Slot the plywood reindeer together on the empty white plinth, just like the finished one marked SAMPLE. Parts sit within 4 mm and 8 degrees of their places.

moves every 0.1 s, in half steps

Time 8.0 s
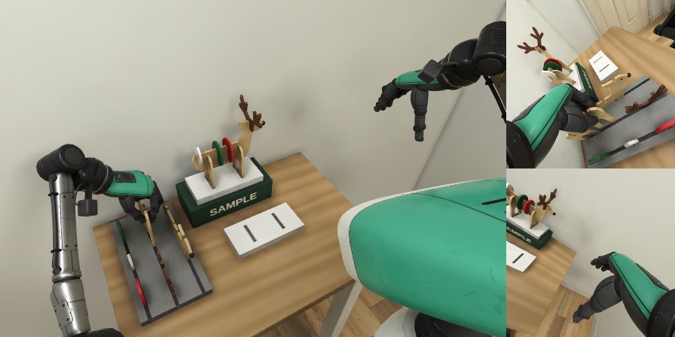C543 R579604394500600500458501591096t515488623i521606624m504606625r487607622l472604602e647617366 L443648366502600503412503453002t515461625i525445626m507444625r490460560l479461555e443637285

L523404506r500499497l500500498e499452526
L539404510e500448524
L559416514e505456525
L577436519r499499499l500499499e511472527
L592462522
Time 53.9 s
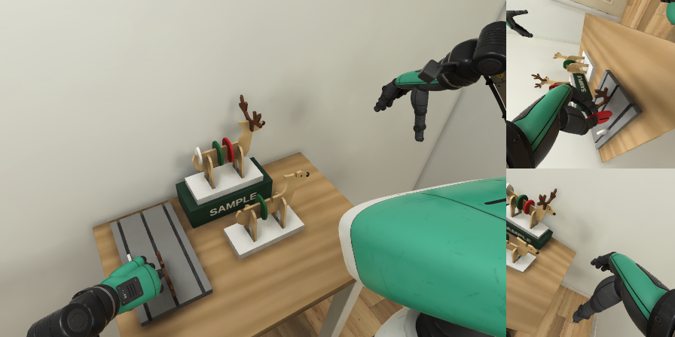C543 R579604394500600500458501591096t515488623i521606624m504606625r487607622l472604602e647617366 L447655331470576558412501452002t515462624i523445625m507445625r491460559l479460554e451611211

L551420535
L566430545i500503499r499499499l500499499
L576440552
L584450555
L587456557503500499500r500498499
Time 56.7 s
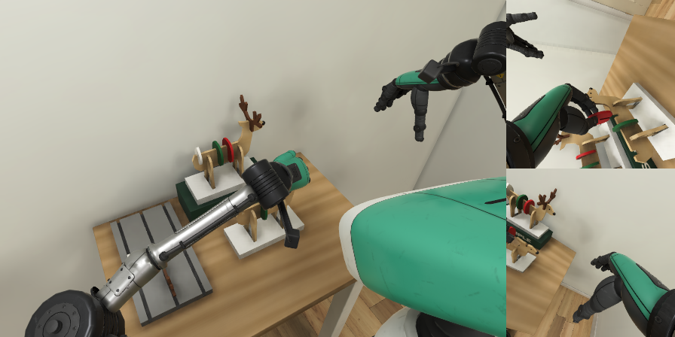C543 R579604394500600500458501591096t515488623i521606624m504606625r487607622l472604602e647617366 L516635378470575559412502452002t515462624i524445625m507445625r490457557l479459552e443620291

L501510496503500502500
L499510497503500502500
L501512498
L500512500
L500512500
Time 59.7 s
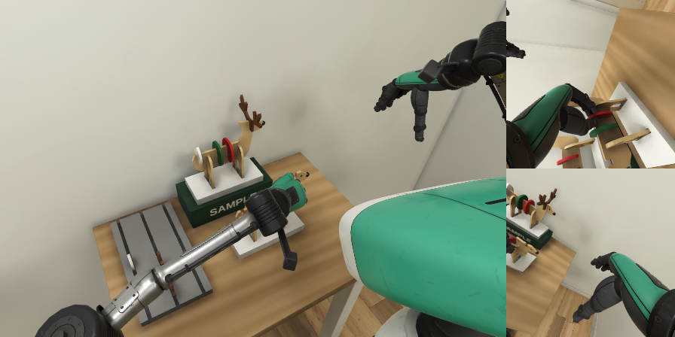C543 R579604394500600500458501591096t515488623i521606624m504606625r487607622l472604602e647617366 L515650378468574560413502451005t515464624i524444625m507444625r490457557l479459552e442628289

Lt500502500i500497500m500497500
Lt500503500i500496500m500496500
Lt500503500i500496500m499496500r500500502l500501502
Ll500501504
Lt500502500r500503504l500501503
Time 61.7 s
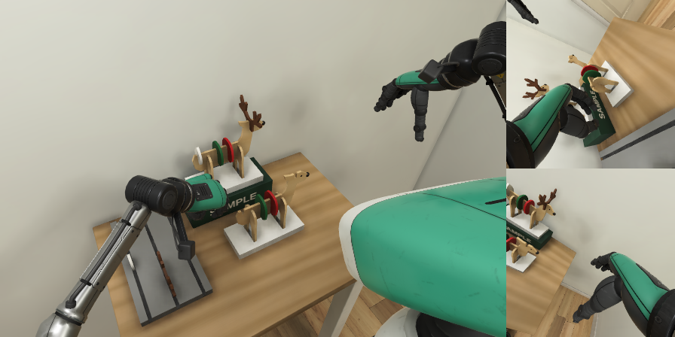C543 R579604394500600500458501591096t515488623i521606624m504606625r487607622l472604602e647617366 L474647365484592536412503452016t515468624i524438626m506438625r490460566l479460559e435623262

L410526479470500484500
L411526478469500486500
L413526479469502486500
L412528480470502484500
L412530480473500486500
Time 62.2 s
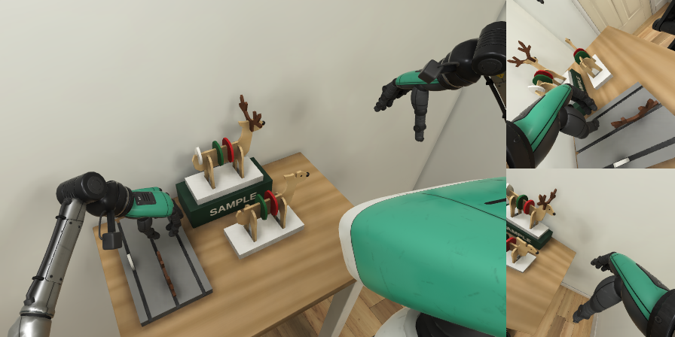C543 R579604394500600500458501591096t515488623i521606624m504606625r487607622l472604602e647617366 L450654358499600510412504453016t515469624i524438626m506438625r490460566l479460559e435624263

L414532477481500492500
L421530477489500498500e501500506
L433528481e501498503
L453522487
L474518492499500502500
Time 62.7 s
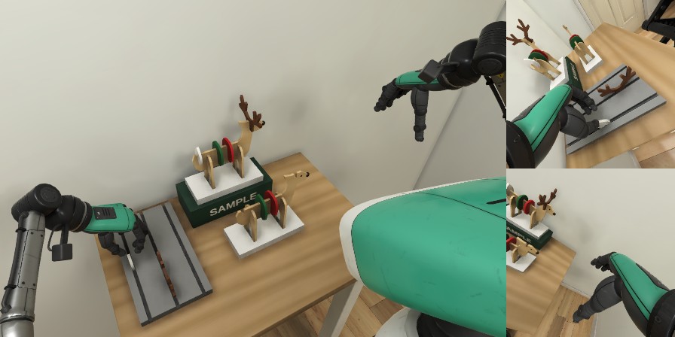C543 R579604394500600500458501591096t515488623i521606624m504606625r487607622l472604602e647617366 L433662353502600503412504453016t515469624i524438626m506438625r490460566l479460559e435625265

L488512497
hold
hold
hold
hold
L500500500
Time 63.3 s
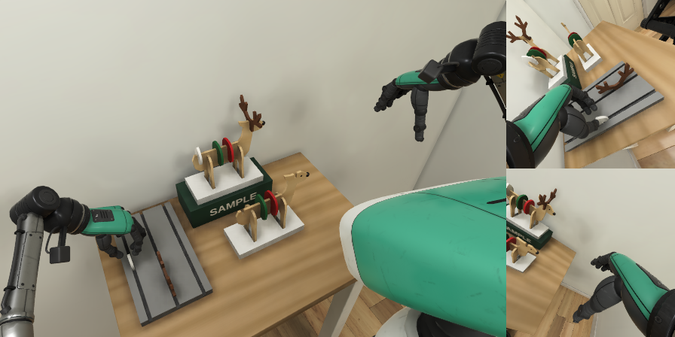C543 R579604394500600500458501591096t515488623i521606624m504606625r487607622l472604602e647617366 L432663353502600503412503453016t515469624i524438626m506438625r490460566l479460559e435625265

L498508503
L498518506
L499528504
L500530500t500497500i500503500m500502500
L500524500t500495500i500506500m500505500
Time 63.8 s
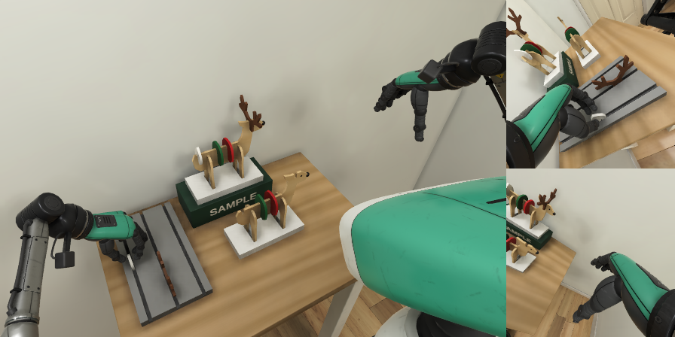C543 R579604394500600499458501591096t515488623i521606624m504606625r487607622l472604602e647617366 L432669354502600503412503453014t515468624i524439626m506439625r490460566l479460559e436627266

L500514500
Lt500495500i500506500m500505500
Lt500495500i500506500m500505500
Li500506500m500505500
Lt500499500i499502499m500501500
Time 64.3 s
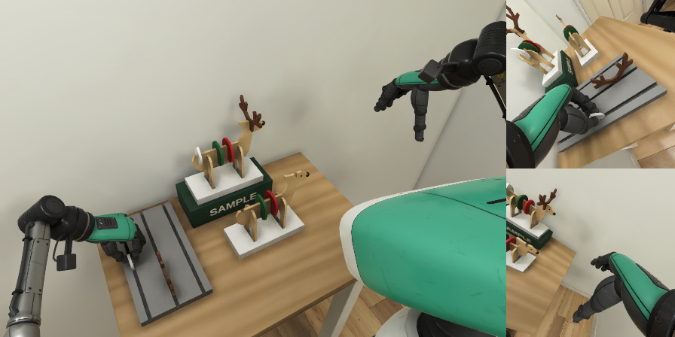C543 R579604394500600500458501591096t515488623i521606624m504606625r487607622l472604602e647617366 L432670354502600503412503453003t515464625i525446627m507445626r490460566l479460559e436627266

Lt501494498i498503498m500501499r500500499
Lt501491497i498504498m499502498r500500497l500500497
hold
Lt501491497i499506498m500504498r500500497
L501498498r500500497l501500498
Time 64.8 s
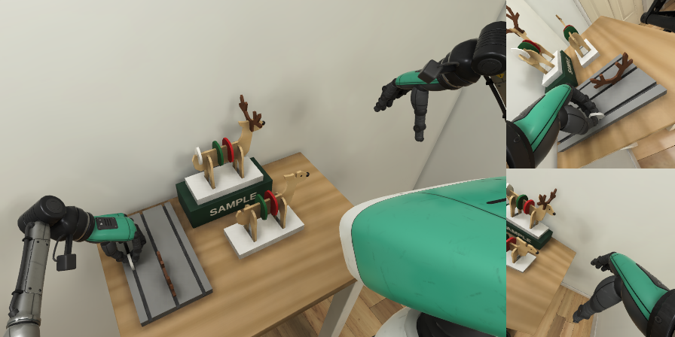C543 R579604394500600500458501591096t515488623i521606624m504606625r487607622l472604602e647617366 L432670354502600503412503453002t515462624i524446626m506445625r490460562l479460556e436627266

L501488498l501499498
L500476500r500500497l500499498
L504452501
L514432505r500499498l500500498
L536420510
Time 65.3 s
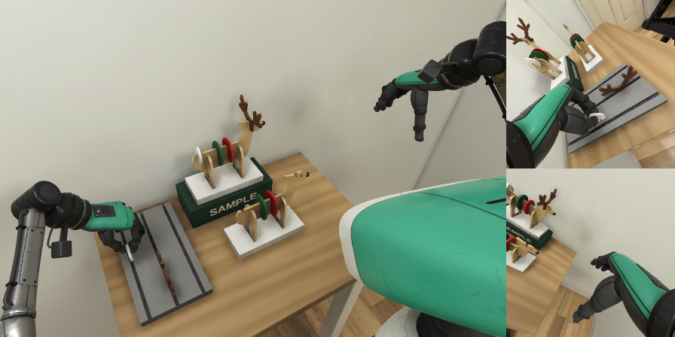C543 R579604394500600500458501591096t515488623i521606624m504606625r487607622l472604602e647617366 L434659354502600503412503453002t515463624i524446626m507445625r490459559l479459553e436625267

L561420517e499474509
L579430523i499505499r499499499l500499499
L591444526500498500500
L600460527
L603468527
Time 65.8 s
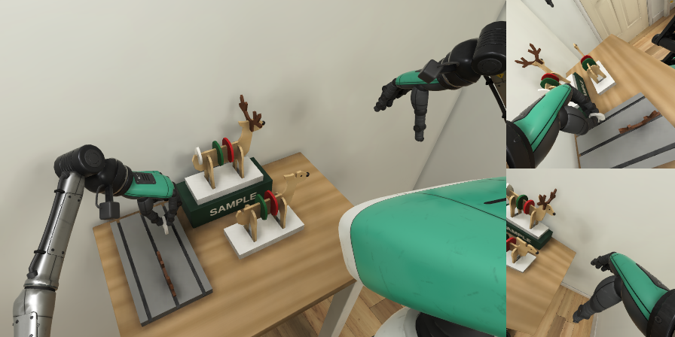C543 R579604394500600500458501591096t515488623i521606624m504606625r487607622l472604602e647617366 L458643361501600503412502452002t515463624i524447626m507445625r490458558l478459552e436621271

L604476528e507492532
L606480529501500498500e509490536
L606482529
L604484528
L594488526
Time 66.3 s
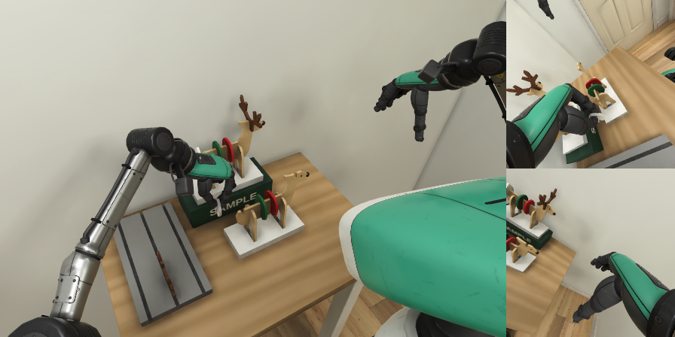C543 R579604394500600500458501591096t515488623i521606624m504606625r487607622l472604602e647617366 L486638369502600503412503452002t515463624i524447626m507445625r490458558l478459552e439619282

L577494522
L550500515
L529504508e505494511
L513504502
hold
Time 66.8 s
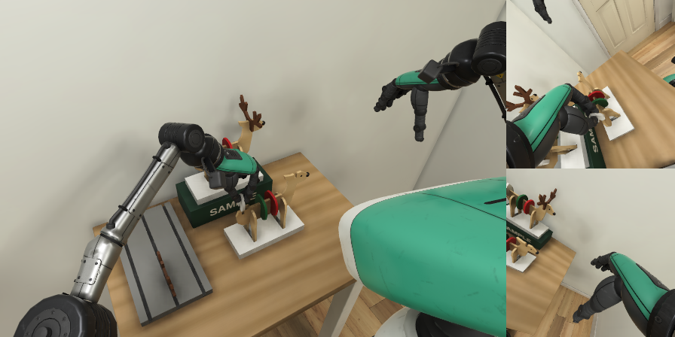C543 R579604394500600500458501591096t515488623i521606624m504606625r487607622l472604602e647617366 L496639372502600503412503452002t514463624i524447626m507445625r490458558l478459552e442618289

L500500500
hold
L500500500501498498500
L502502501501494496500
L502506504497490493500
L501510503497492493500
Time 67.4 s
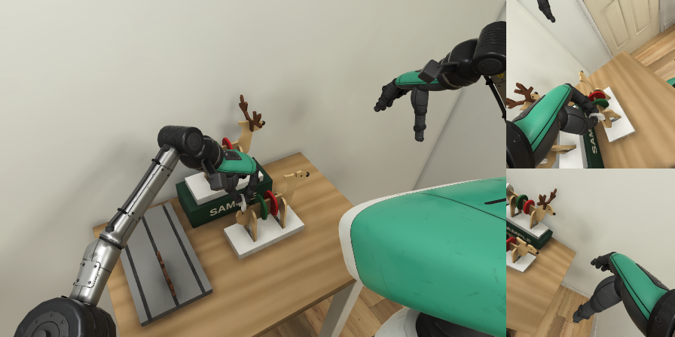C543 R579604394500600500458501591096t515488623i521606624m504606625r487607622l472604602e647617366 L496639373505600502415505448002t514463624i524447626m507445625r490458558l478459552e441619288

L500512500
L501510498
L501510498
L500510500
L500510500
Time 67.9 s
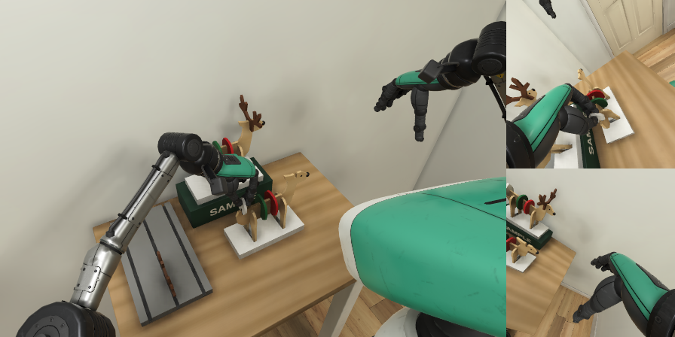C543 R579604394500600500458501591096t515488623i521606624m504606625r487607622l472604602e647617366 L496642373506600502415506447002t515463624i524447626m507445625r490458558l478459552e441620287

L500512500
L500512500
L500510500
L501510498
L501512498
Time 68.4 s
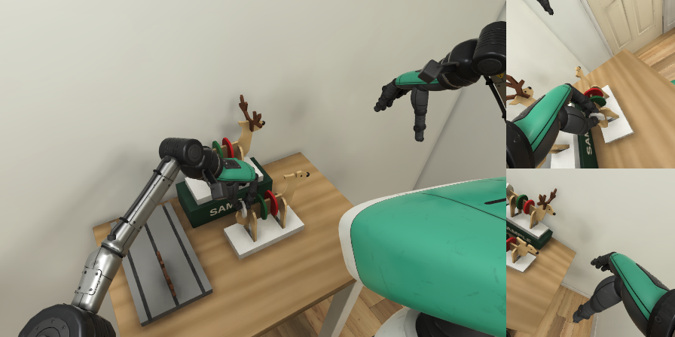C543 R579604394500600500458501591096t515488623i521606624m504606625r487607622l472604602e647617366 L496646373506600502415507447002t514463624i524447626m507445625r490458558l478459552e441622287

L498510499
L498506499
hold
hold
Lt502494498i499504498m499503499
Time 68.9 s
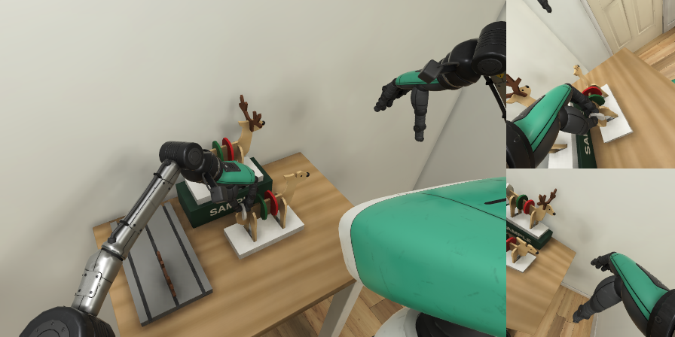C543 R579604394500600500458501591096t515488623i521606624m504606625r487607622l472604602e647617366 L496647373506600502415506447002t514463624i524447626m507445625r490458558l478459552e441622286

Lt501498500i500501500m500501500
Lt500501500i500499500m500499500
Lt500501500i500499500
Lt500502500i500498500m500498500
Lt500502500i500497500m500497500
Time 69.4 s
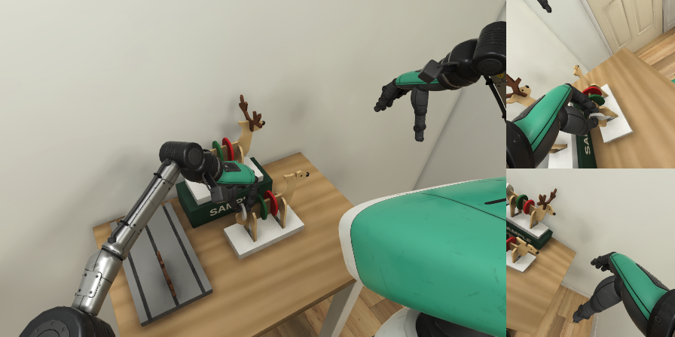C543 R579604394500600500458501591096t515488623i521606624m504606625r487607622l472604602e647617366 L496647373506600502415506447006t514465625i524445626m507444625r490458558l478459552e441622286

Lt500505500i499493500m500494500r500500501l500501501
Lt500505500i499491499m500494500r500501504l500502504
Ll500501503
Li500496499r500500504l500500503
Li500499500r500499503l500500503
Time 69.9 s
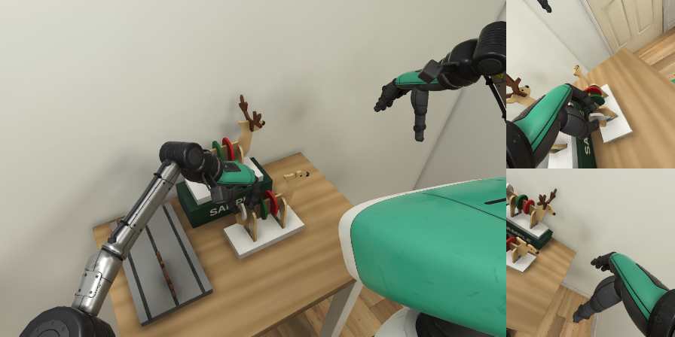C543 R579604394500600500458501591096t515488623i521606624m504606625r487607622l472604602e647617366 L496647373506600502415506447019t514470625i523436625m507437625r490459562l478460556e441622286

Lt501500500r500500502l500500502
L500498500r500500502l501500502
L500490500l501500501
L500478500r500500502
L493462495r500501501l500501501
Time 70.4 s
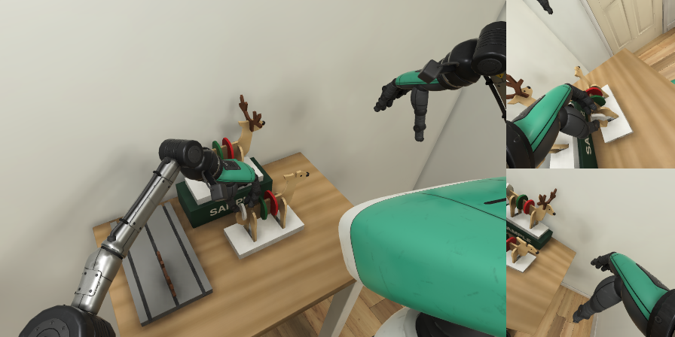C543 R579604394500600500458501591096t515488623i521606624m504606625r487607622l472604602e647617366 L496645373506600502415506447019t515470625i523436626m507437625r490459565l479460558e441622287

L481454489
L451470476499502502500r500501501
L427496465m499499500e481496450
L416514457501504503500
L416524457
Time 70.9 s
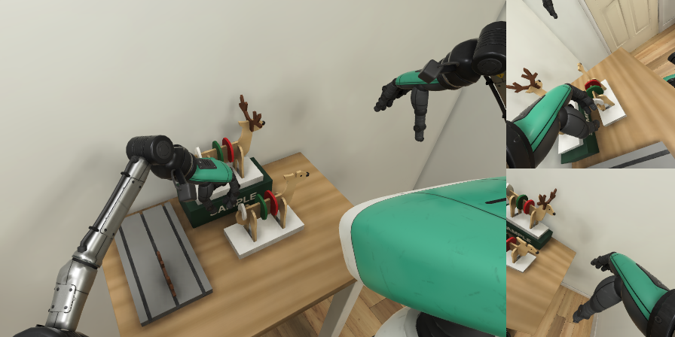C543 R579604394500600499458501591096t515488623i521606624m504606625r487607622l472604602e647617366 L482640365505600502414505449019t515470625i523436626m506436625r490460566l478461559e437620278

L417530458
L419534459499504502500t500501500
L419534459501504503500
L421536460499504504500
L432534465e496498463
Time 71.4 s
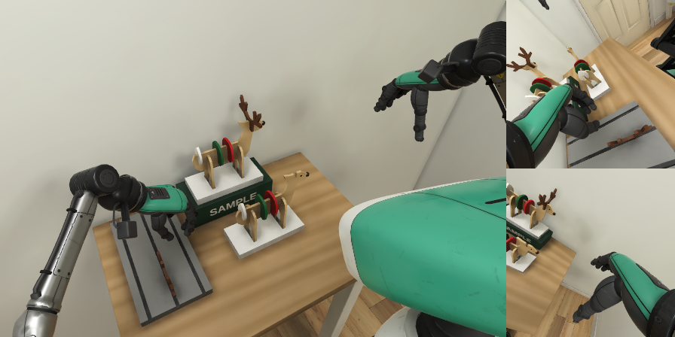C543 R579604394500600499458501591096t515488623i521606624m504606625r487607622l472604602e647617366 L460650354503600503413504451020t515471625i523436626m506436625r490460566l478461559e435623263

L446532473499502502500
L466526482499502502500
L484518489
L493508495
hold
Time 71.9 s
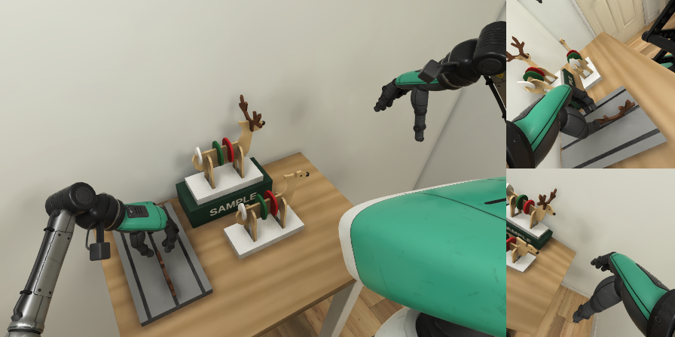C543 R579604394500600500458501591096t515488623i521606624m504606625r487607622l472604602e647617366 L451656350502600503412503452020t515471625i523436626m506436625r490460566l478461559e435623258

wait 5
L502498501
hold
hold
hold
L499510497502502501500
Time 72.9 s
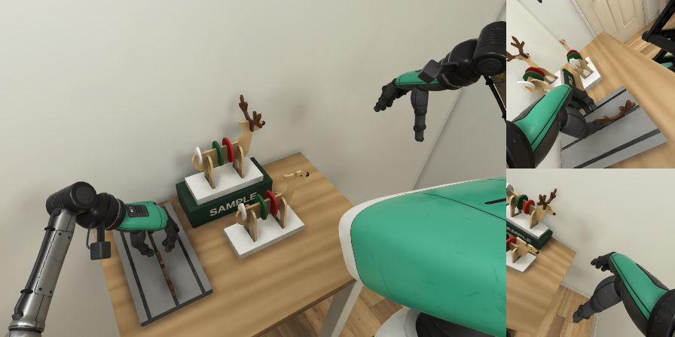C543 R579604394500600500458501591096t515488623i521606624m504606625r487607622l472604602e647617366 L452656350502600502412503452020t515471625i523436626m506436625r490460566l478461559e435623259

L499520497
L499526497
L498530499
L500532500
L500532500
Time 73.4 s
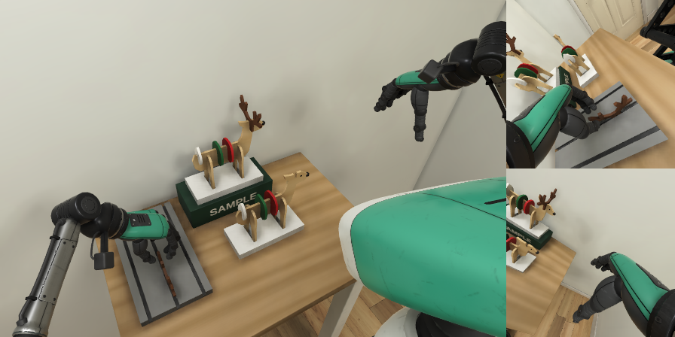C543 R579604394500600500458501591096t515488623i521606624m504606625r487607622l472604602e647617366 L451663350502600503412503453020t515471625i523436626m506436625r490460566l478461559e435625258

L501528498
L501526498t500496500i500503500m500503500
L500518500t500494500i500505500m500505500
L500510500t500494500i500505500
Lt500494500i500506500m500505500
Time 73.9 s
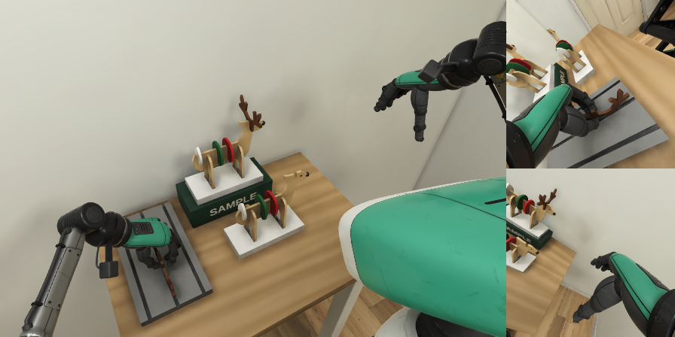C543 R579604394500600500458501591096t515488623i521606624m504606625r487607622l472604602e647617366 L451669350501600503412503453011t515466625i523440626m506440625r490460566l478461559e435626257

Lt500494500i500506500m500505500
Lt500494500i500506500m500505500
Lt500494500i500506500m500505500
L500500500t500495498i500503499m500502499l501500500
Lt501491496i499504498m500503498r500500498l501500499
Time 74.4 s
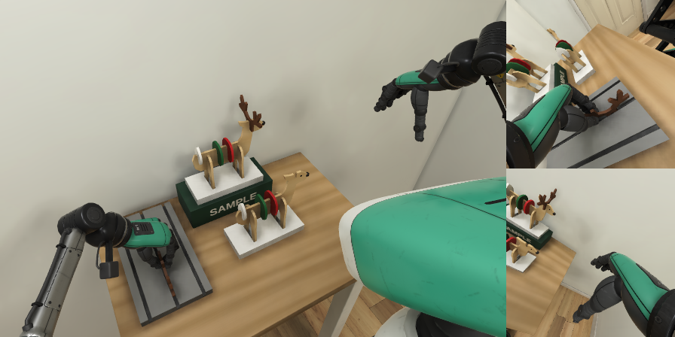C543 R579604394500600500458501591096t515488623i521606624m504606625r487607622l472604602e647617366 L451669350501600503412503453003t515463626i524445627m506445626r490460566l478461559e435626257

Lt501490496r500500497l501499497
hold
L500498500r500500497l501500497
L500488500i499505498r500500497l500500498
L502474501
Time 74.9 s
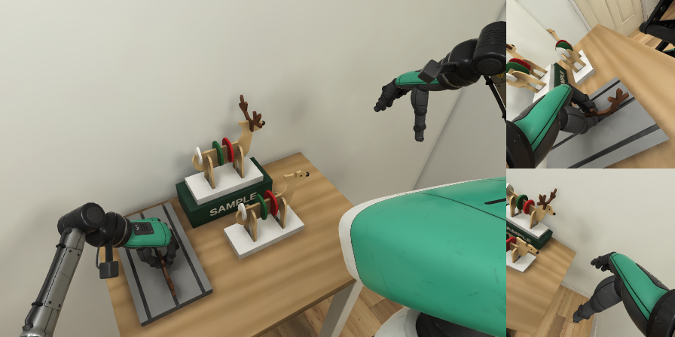C543 R579604394500600500458501591096t515488623i521606624m504606625r487607622l472604602e647617366 L451668350501600503412503453002t515462625i524445626m506444625r490460562l479460556e435626257

L509454504r500500497l500500498
L518436512
L538426526m500504498r500499498l500499498e500480532
L559424541
L572428547
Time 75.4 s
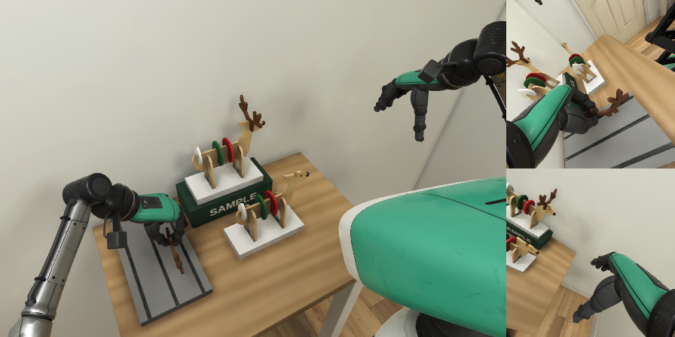C543 R579604394500600500458501591096t515488623i521606624m504606625r487607622l472604602e647617366 L459652355501600503412503453002t515462625i524445626m506444625r490459559l478460553e435622264

L577434550r500499499l500499499
L580438553500498500500
L582442554
L584446555e525474573
L584448555e531468572
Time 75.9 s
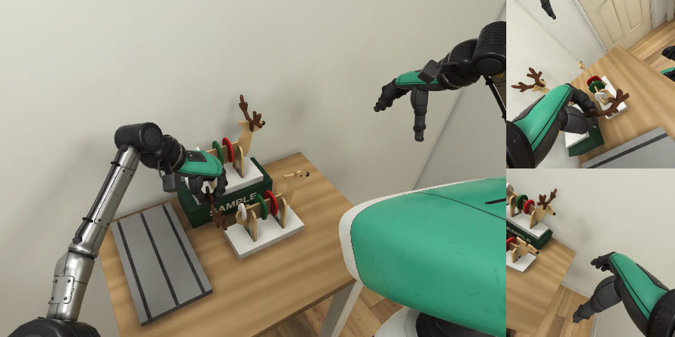C543 R579604394500600500458501591096t515488623i521606624m504606625r487607622l472604602e647617366 L481635369502600502412502453002t515462625i524445626m506444625r490459558l478459552e440618284

L585448556e538470575
L585450556e543470571
L585454556503498499500
L587458557
L589464558
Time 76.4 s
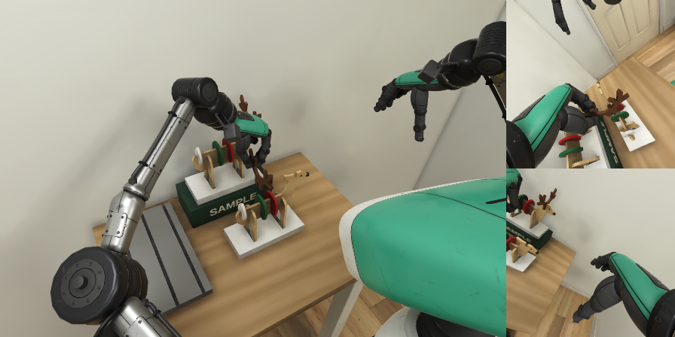C543 R579604394500600500458501591096t515488623i521606624m504606625r487607622l472604602e647617366 L504622385502600502412503452002t515462625i524445626m506444625r490459558l478459552e452609304

L589472558
L579490552e563480550
L562508540e548488536
L535518524
L513522509
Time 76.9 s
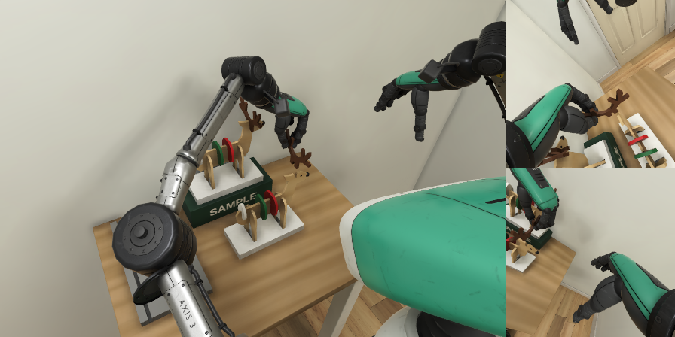C543 R579604394500600500458501591096t515488623i521606624m504606625r487607622l472604602e647617366 L522621397502600502412502452002t515462625i524445626m506444625r490459558l478459552e467605317

L502516501t502492497r500499499
hold
hold
hold
hold
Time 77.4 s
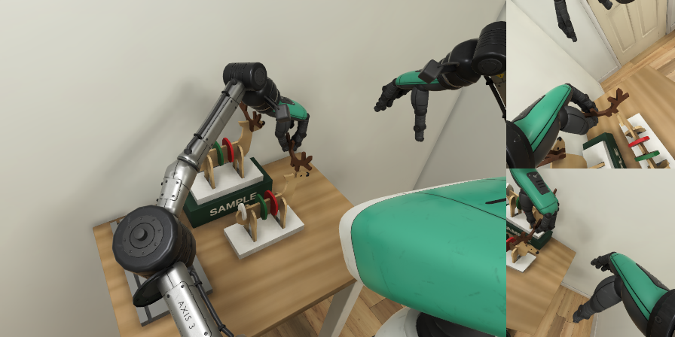C543 R579604394500600500458501591096t515488623i521606624m504606625r487607622l472604602e647617366 L523623397502600503412503452002t515462624i524445626m506445625r490458557l478459552e466606317

L499504497501498498500
L501508496
L502510494502498497500
L502510494
L501510496
